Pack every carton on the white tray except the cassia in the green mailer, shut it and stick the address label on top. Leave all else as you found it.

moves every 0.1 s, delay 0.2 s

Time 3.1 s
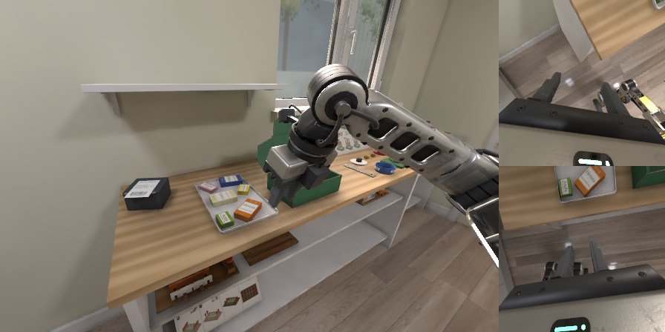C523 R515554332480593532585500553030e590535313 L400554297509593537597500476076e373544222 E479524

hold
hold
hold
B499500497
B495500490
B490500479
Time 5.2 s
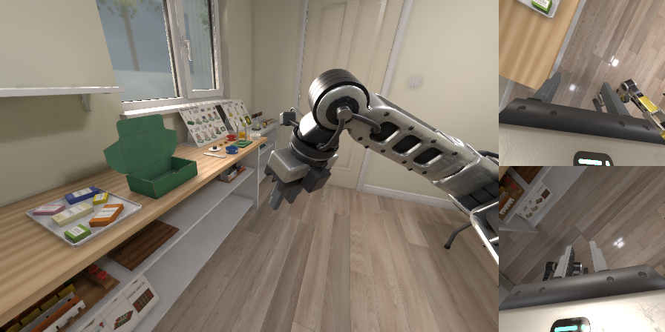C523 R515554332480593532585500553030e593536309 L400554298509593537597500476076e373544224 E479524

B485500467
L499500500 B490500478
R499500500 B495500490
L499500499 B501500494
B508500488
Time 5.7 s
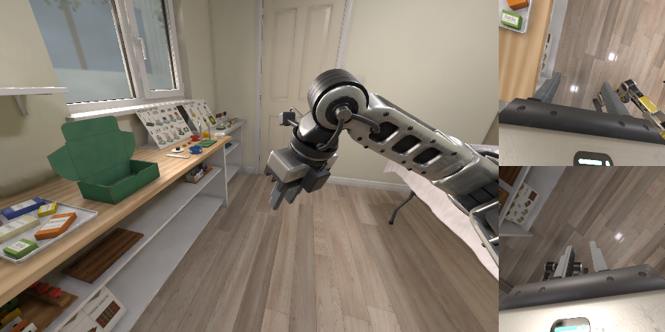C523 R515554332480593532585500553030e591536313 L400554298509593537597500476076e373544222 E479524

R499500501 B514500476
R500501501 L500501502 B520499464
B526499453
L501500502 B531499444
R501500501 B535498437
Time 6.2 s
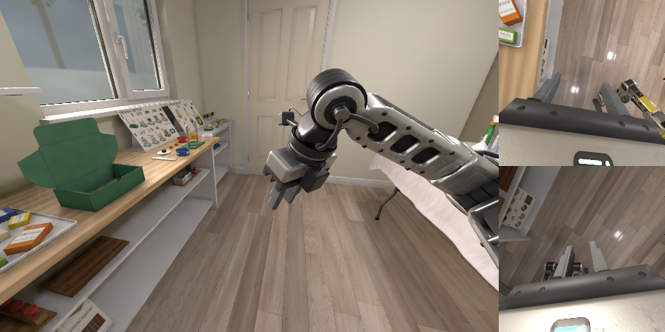C523 R515554332480593532585500553030e592536313 L400554297509593537597500476076e372544226 E479524

B538497431
B541497427
B542497424
B543497423
L501500500 B542497424
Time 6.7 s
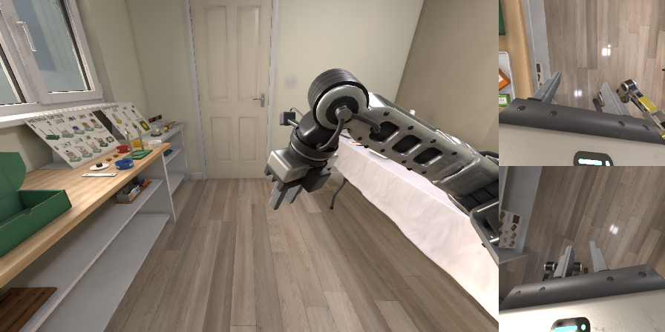C523 R515554332480593532585500553030e591536313 L400554298509593537597500476076e373544222 E479524

B541497427
B538498431
B535498437
B530498445
B525499455
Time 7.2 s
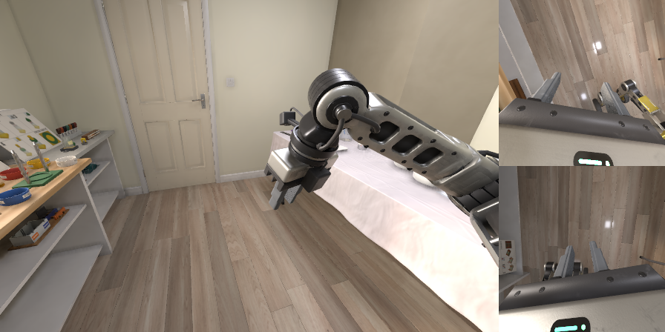C523 R515554332480593532585500553030e591536312 L400554298509593536597500476076e373544222 E479524

L500499499 B519499465
R499500499 L499500498 B514500476
B507500487
L499500499 B503500498
R499499499 B504500506
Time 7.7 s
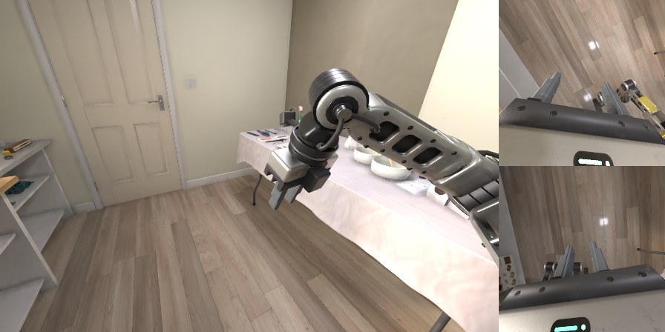C523 R515554332480593532585500553030e591536312 L400554297509593536597500476076e373544222 E479524

B509500514
B514500521
L499500500 B519501527
B523501533
B528501540
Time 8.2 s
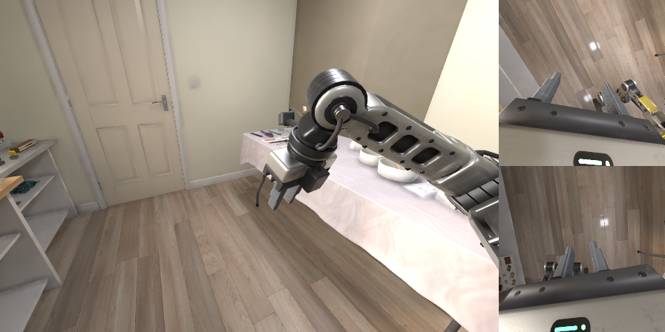C523 R515554332480593532585500553030e590536313 L399554297509593537597500476076e372544222 E479524

L500500500 B532501547
R499500501 B535502553
B538502558
R499500500 B542502562
L500501500 B545503566
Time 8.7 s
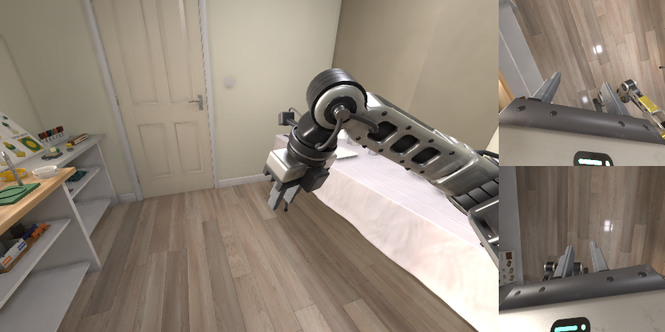C523 R515554332480593532585500553030e587536317 L399554297509593537597500476076e372544221 E479524

B548503571
L499500499 B550503575
B552504577
B554504579
B555504581
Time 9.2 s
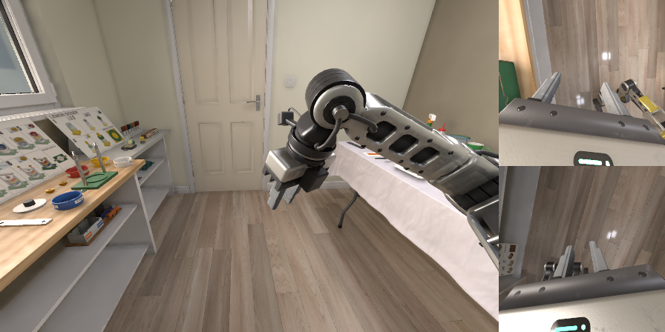C523 R515554332480593532585500553030e590536313 L399554297509593537597500476076e372544221 E479524

B555504583
B555505583
B556505583
B556504583
B554504582
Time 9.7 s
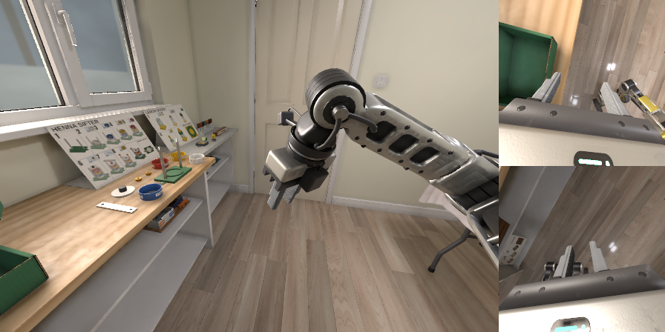C523 R515554332480593532585500553030e590536313 L399554297509593537597500476076e372544221 E479524

B553504579
B552504576
B550503574
B547503571
B544503567
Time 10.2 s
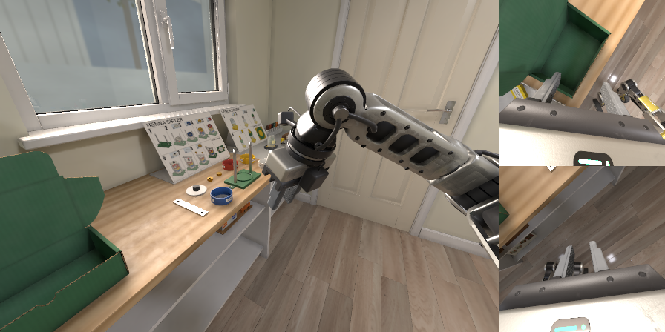C523 R515554332480593532585500553030e586536318 L399554297509593537597500476076e372544220 E479524

B541502562
B538502557
B535502551
L500500500 B531501545
B526501539
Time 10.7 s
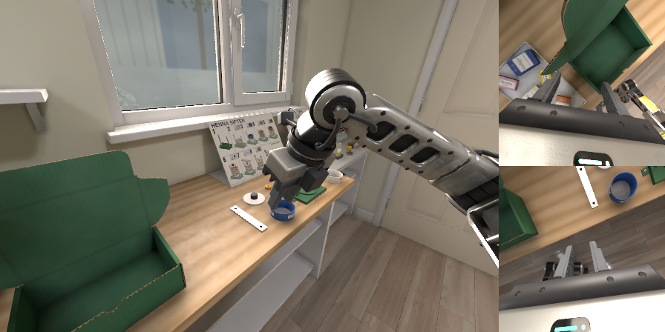C523 R515554332480593532585500553030e590536313 L399554297509593537597500476076e373544221 E479524

L501500500 B522501533
B518500527
R501500500 B513500520
B508500513
L501499500 B504500506
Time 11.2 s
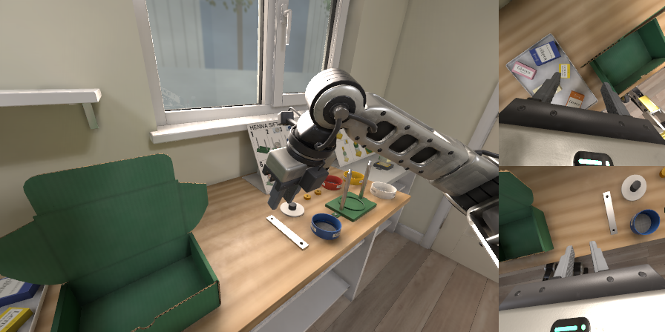C523 R515554332480593532585500553030e590536314 L399554297509593537597500476076e372544221 E479524

hold
hold
hold
hold
E501500
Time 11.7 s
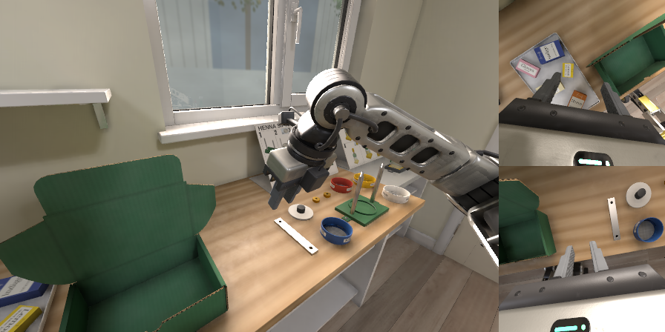C523 R515554332480593532585500553030e590536313 L400554297509593537597500476076e373544222 E479524

E514505
E541515
E575527
E603537
E617542
E613541
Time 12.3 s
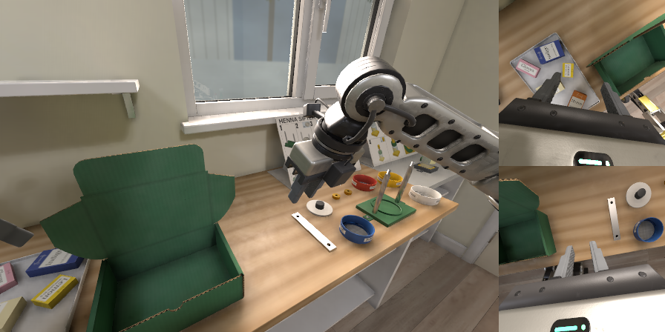C527 R535553328487593535593500536030e605534293 L415552316516593534591500458076e374542247 E491528

E591533
E557521
hold
hold
hold
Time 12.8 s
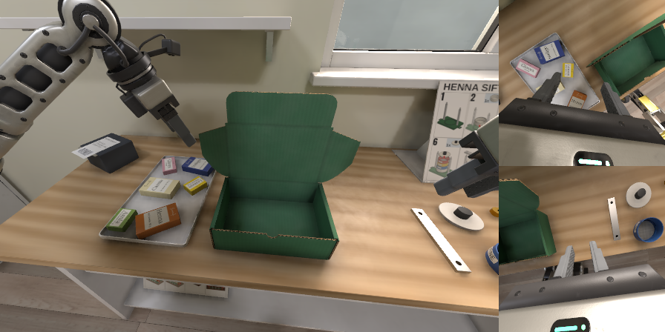C538 R578549300505593537599500486030e623530236 L467549347531593522559500419076e398539307 E519538

hold
hold
hold
L492505504500493500494
L484510508500485500500
L481513510499482500500
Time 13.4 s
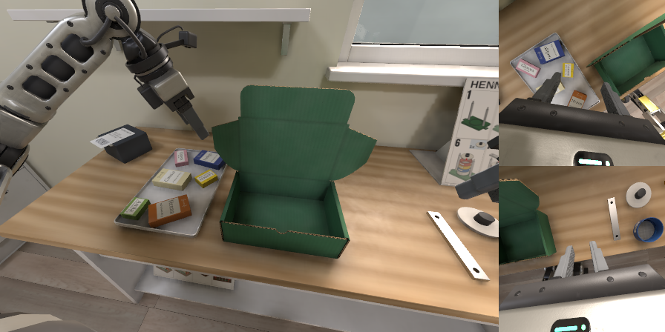C538 R580549298506593537599500484030e623530234 L468549348530593523561500421070e399539308 E520539

L482513511499481500500
L484512511499481500500
L487511511499481501500
L489510512499481501500
L492511512500481500500
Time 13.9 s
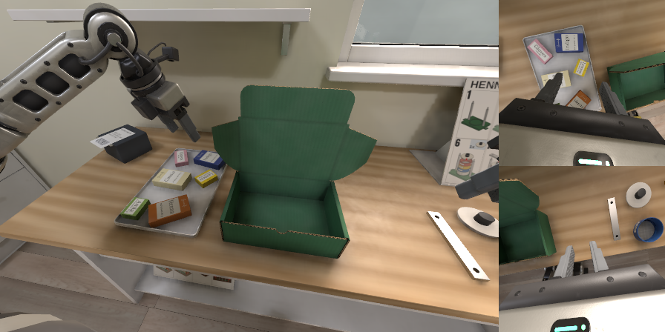C538 R580549298506593537599500484030e624530234 L459556354520593530585499447070e395539304 E520539

L495511512500481500500
L497510512499481501500
L498510513499481501500
L500510513499481500500
L501510513499481500500
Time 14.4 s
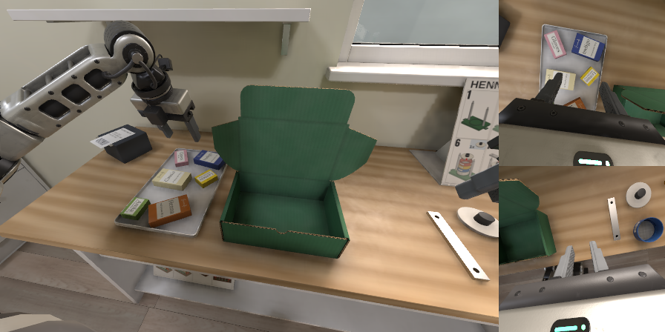C538 R580549298506593537599500484030e623530234 L457562361507594534598499481070e398541307 E520539

L502510513499481501500
L504510513500481501500
L505510513500481500500
L505509513499481500500e516500511
L506509512499481500500e516496511
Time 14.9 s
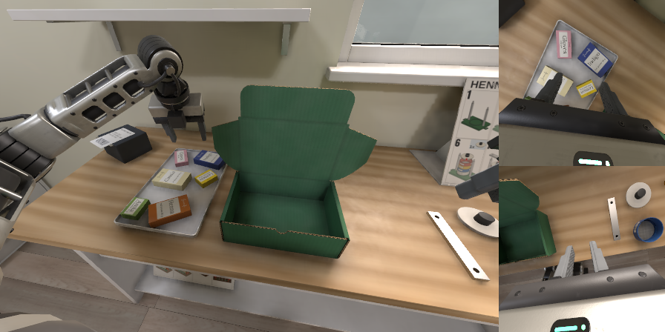C538 R580549298506593537599500484030e624530234 L458568369494594532598499521070e406544313 E520539

L507509511500481500500e515494510
L507510511500481500500e516493510
L506509511499481500500e518496510
L506508510499481500500e517495509
L507508508500481501500e518494509
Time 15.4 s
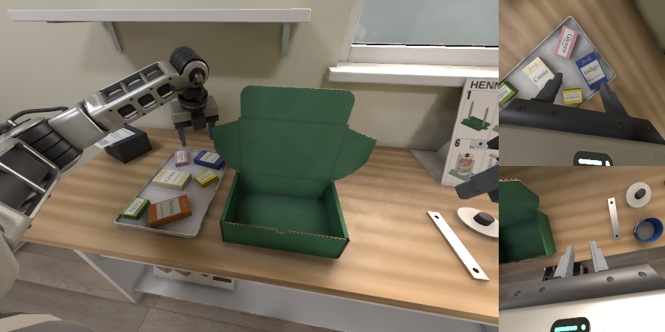C538 R580549298506593537599500484030e624530234 L462573375484595527585500552070e415542318 E520539

L507507508500481500500e518496508
L507507507500482500500e517495507
L507506506500481500500e516493506
L507505505500481500500e517498505
L506505505500482500500e517497505
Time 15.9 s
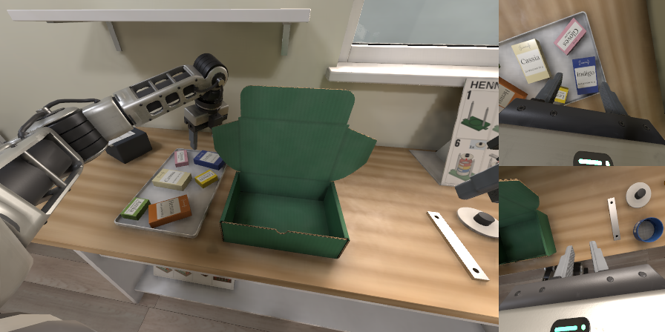C538 R580549298506593537599500484030e624530234 L465577379475595519561501579070e425538323 E520539

L506504504501483499500e513493504
L505502503501485499500
L503502502500491500500
hold
hold
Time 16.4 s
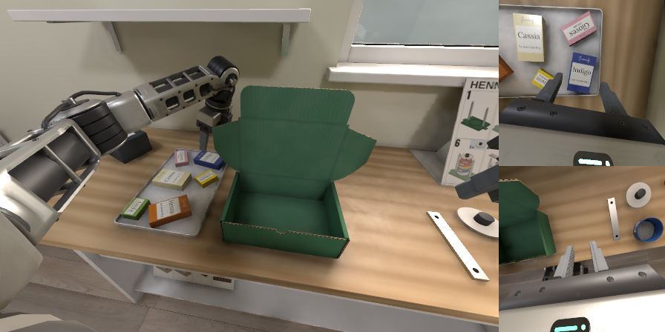C538 R580549298506593537599500484030e624530234 L468579381471595511536500593070e433537325 E520539

hold
L500512500
L500524500
L500529499
L500528499501500500500
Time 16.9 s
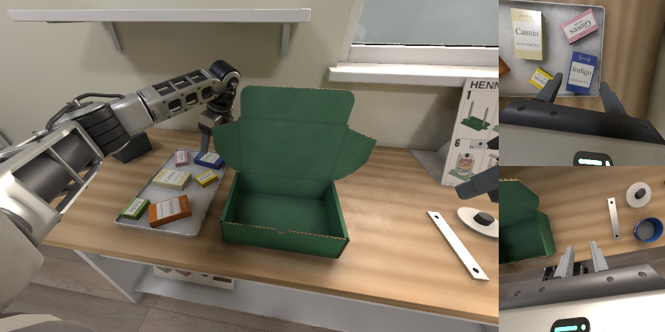C538 R580549298506593537599500484030e624530234 L468584381471595511536500593070e433539325 E520539

L500526500
L500521500
L501512500
L500504500
hold
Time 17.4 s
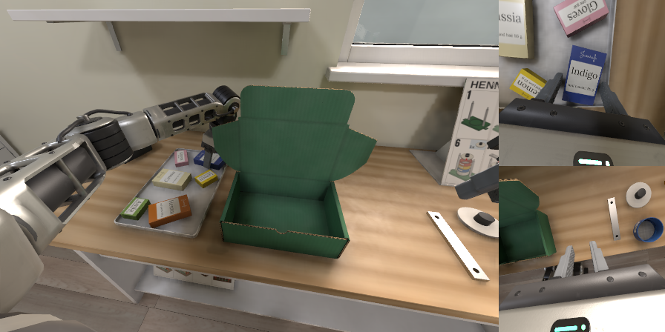C538 R580549298506593537599500484030e624530234 L468596380471595512536500593070e432545324 E520539

L500500500500500500460
L500500500500500500460
L500500500500500500460
L500500500500500499490
L500500500500500500490
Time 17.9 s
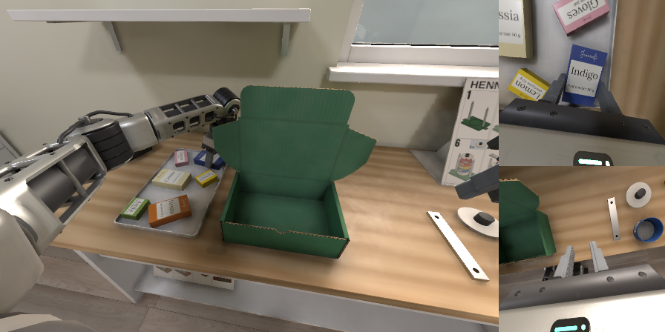C538 R580549298506593537599500484030e624530234 L468596381471595512536500593057e432545324 E520539

L500500500500500500490
hold
hold
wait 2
L500488500
L501475500
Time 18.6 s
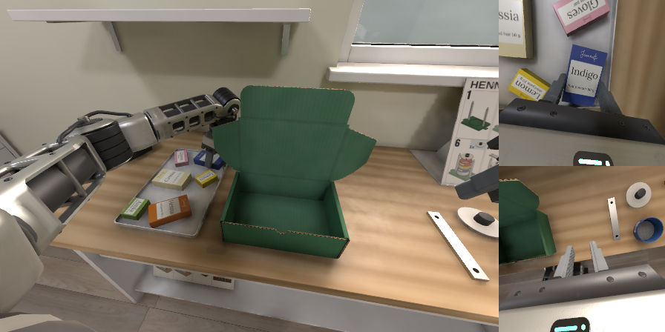C538 R580549298506593537599500484030e624530234 L468596381471595512536499593057e432545324 E520539

L501464500
L500460500
L500464500
L500473500
L500486500e501490501
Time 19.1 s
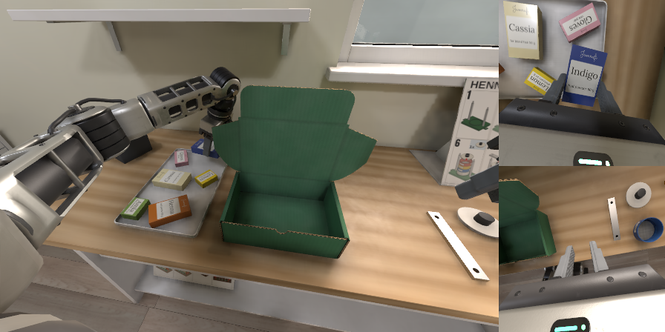C538 R580549298506593537599500484030e624530234 L468578381472595512536499593057e432537325 E520539

Le499493500
hold
hold
L493497490500504500500e485496497
L485495479500508500500e467489492
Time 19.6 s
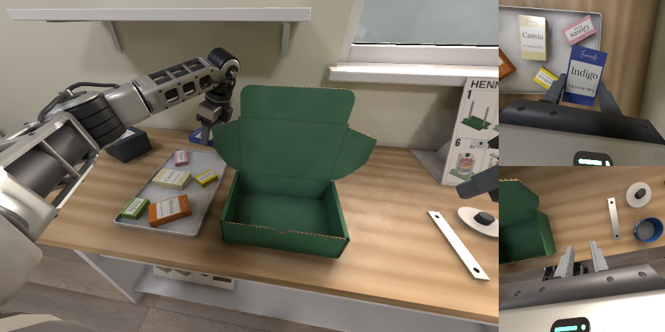C538 R580549298506593537599500484030e624530234 L468574381471595512536499593057e432534325 E520539

L477492469500511500500e457487485
L475491462499514500500e454492481
L479490457499516500500
L486489454499517500500
L496488453499517500500
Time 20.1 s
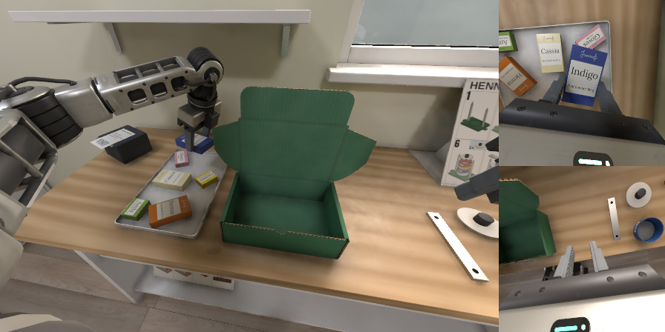C538 R580549298506593537599500484030e624530234 L458571363475595518556499583057e411530316 E520539

L505490454499518500500
L516493458499518501500e494491495
L525495461499518501500e503488502
L534497465499519500500e515487509
L540500468499519500500e523486514
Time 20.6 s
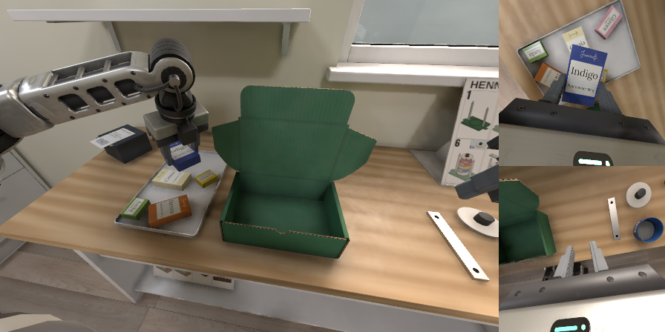C538 R580549298506593537599500484030e624530234 L463566340481595526581500559057e403526311 E520539

L545503473500518500500e531488518
L548505478500517500500
L550506482499517499500
L551506486499517499500
L551506489500517499500
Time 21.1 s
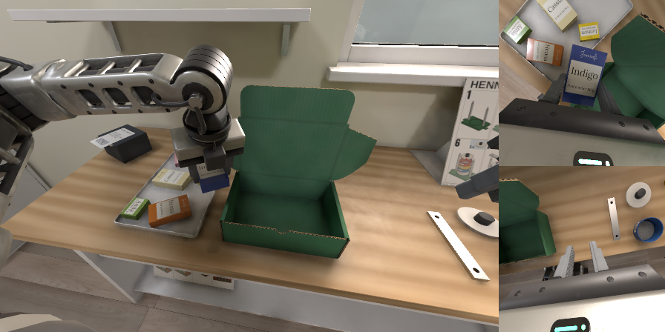C538 R580549298506593537599500484030e623530234 L487568326491595530596500529057e421522321 E520539

L551507492500517500500
L552507494500517500500
L552507496500516499500
L550510498500515499500e539502501
L544515499500514499500
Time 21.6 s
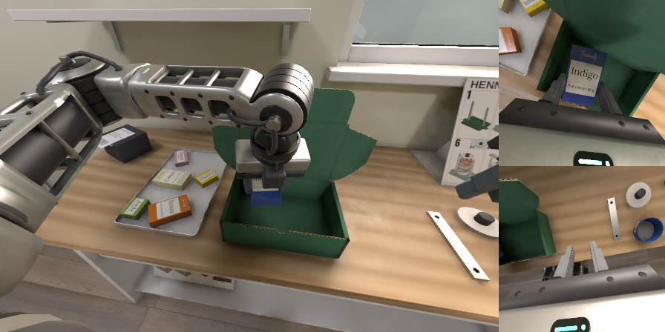C538 R580549298506593537599500484030e623530234 L513571321499595530600501500057e447523326 E520539

L528526500501509499500
L511537500501504499500
L502538501
L500533500
L500527500500500500500
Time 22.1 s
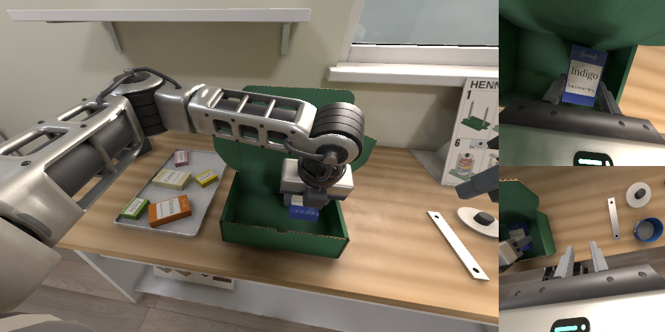C538 R580549298506593537599500484030e624530234 L529587321505595530599500483057e457530326 E520539

L499521500
L499511500
L500503500500500500514
hold
hold
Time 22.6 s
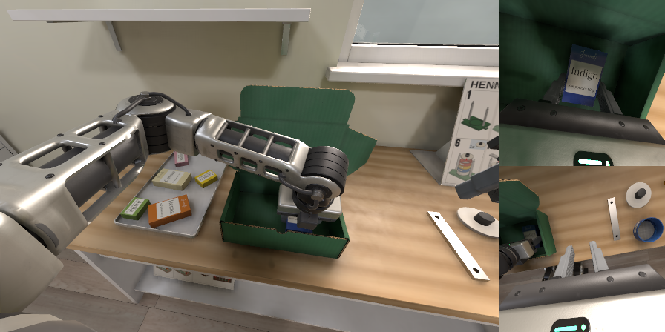C538 R580549298506593537599500484030e624530234 L529596321505595530599500483064e457535326 E520539

hold
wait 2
L500488501
L500474501
L500462501
L497457501500500500514
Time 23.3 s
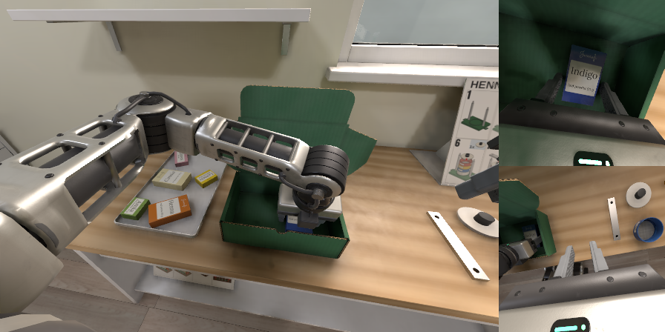C538 R580549298506593537599500484030e624530234 L529592321505595531599500483071e457533326 E520539

L484463501500505500500
L469474501500511500500
L458486503500515500500e449491498
L453494504499517501500
L452498504499518501500
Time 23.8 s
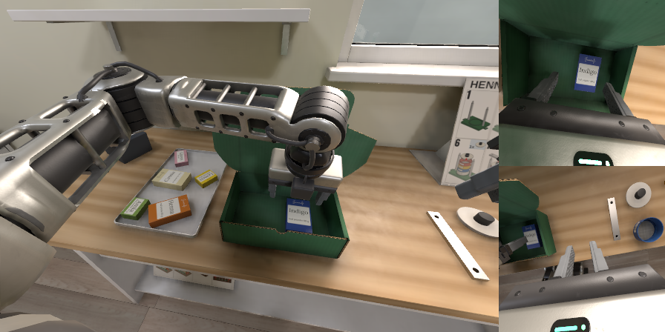C538 R580549298506593537599500484030e624530234 L517573322510595530595500469085e442524326 E520539

L453499505500518500500
L453499506500518500500
L453499506500518500500
L453501506500518500500
L453503505500518501500
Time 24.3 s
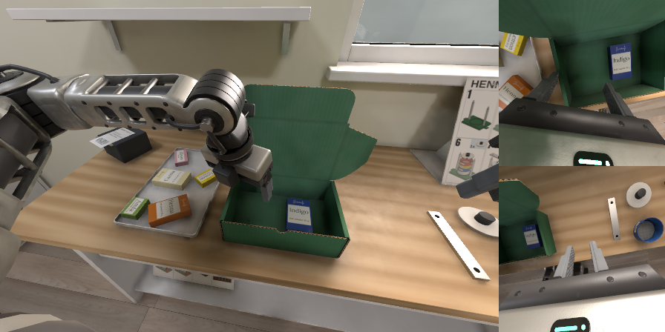C538 R580548298506593537599500484030e624530234 L491572325519595525579500439085e408527315 E520539

L453505506500518501500
L453507506500518500500
L453509506500518500500
L455510505500517501500
L464508504500514501500
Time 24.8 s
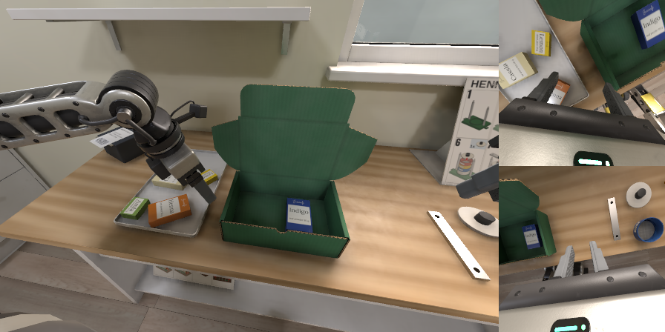C538 R580548298506593537599500484030e624530234 L467575328526595518557500418085e384531291 E520539

L474506503500510500500
L486504502500505500500
hold
hold
hold
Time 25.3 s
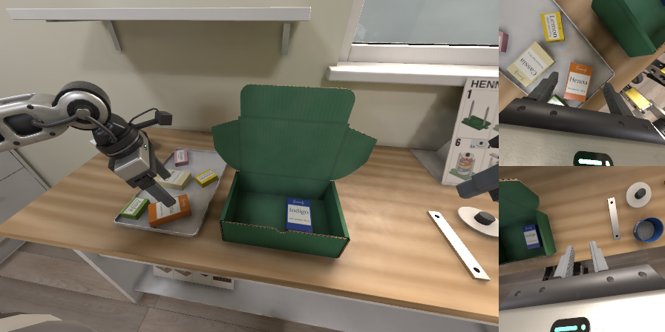C538 R580548298506593537599500484030e624530234 L453578329529595512540500409085e379531280 E520539

L496512499500501501492
L493524498
L493528498
L494528499
L497526499
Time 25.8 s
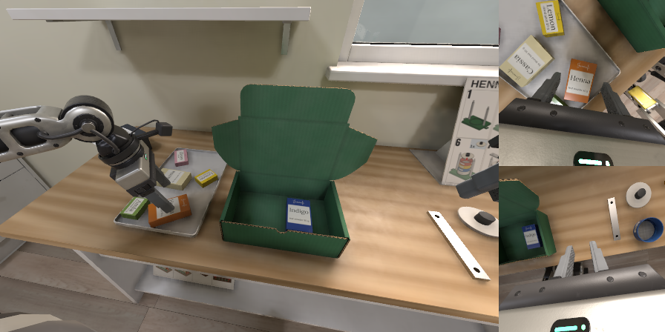C538 R580548298506593537599500484030e624530234 L450586329528595512540500408077e378531278 E520539

L499521499
L500512500
L500504500
hold
L500500500500500500460
